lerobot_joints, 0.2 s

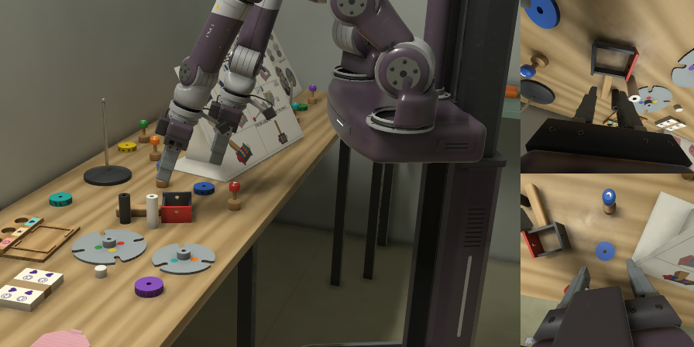R joints -22 6 59 95 -54 9 79, 403 -81 95, 28 -2 -96, -8 -100 0, 68. L joints -20 40 17 96 -37 11 55, 520 48 101, 33 0 -94, 1 100 0, 37. Torso joints 695. Base. Camera 461 1453 643, -10 -93 -36, -100 9 2
{"right_j1.pos": -21.9, "right_j2.pos": 5.6, "right_j3.pos": 59.4, "right_j4.pos": 94.8, "right_j5.pos": -53.8, "right_j6.pos": 8.8, "right_j7.pos": 78.8, "right_grip.pos": 72, "left_j1.pos": -20.1, "left_j2.pos": 40.0, "left_j3.pos": 16.8, "left_j4.pos": 96.0, "left_j5.pos": -37.4, "left_j6.pos": 10.8, "left_j7.pos": 55.3, "left_grip.pos": 40, "t1.pos": 695.1, "forward.pos": 0.0, "left.pos": 0.0, "turn_left.pos": 0.0}

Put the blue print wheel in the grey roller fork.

{"right_j1.pos": -21.3, "right_j2.pos": 8.9, "right_j3.pos": 59.7, "right_j4.pos": 91.5, "right_j5.pos": -54.3, "right_j6.pos": 8.3, "right_j7.pos": 78.3, "right_grip.pos": 72, "left_j1.pos": -19.4, "left_j2.pos": 42.0, "left_j3.pos": 15.2, "left_j4.pos": 95.3, "left_j5.pos": -35.3, "left_j6.pos": 11.0, "left_j7.pos": 52.5, "left_grip.pos": 40, "t1.pos": 695.0, "forward.pos": 0.1, "left.pos": -0.1, "turn_left.pos": 0.0}
